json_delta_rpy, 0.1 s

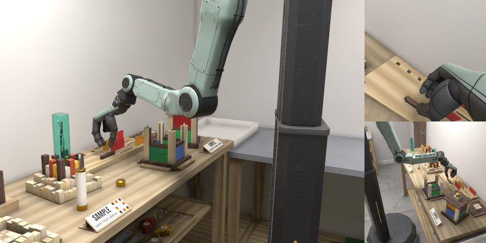R 565 -295 61, -1 0 -100, 96 -28 -1, 23, tips 20 35 149, 31 77 150, 8 77 150, -13 48 79. Base. Camera -4 1083 467, 19 -96 -21, -98 -19 1

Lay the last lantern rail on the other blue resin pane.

{"arm": {"position": {"x": -0.2, "y": 0.3, "z": -5.4}}}
